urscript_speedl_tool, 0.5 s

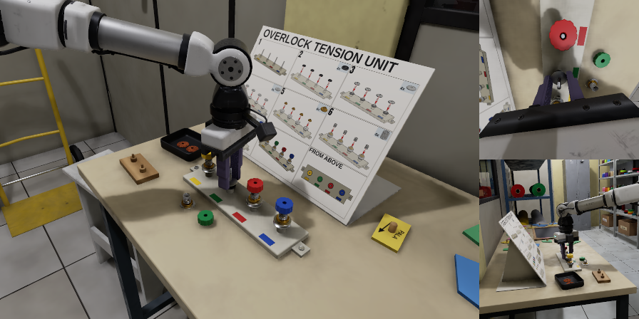R -9 373 520, 0 100 -1, -54 -1 -84, 29. Camera 417, 1 54 84, 100 -3 0

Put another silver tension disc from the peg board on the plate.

speedl(in_tool([0.000, 0.000, 0.011, 0.00, 0.00, 0.00]), a=5)
rq_move(163)
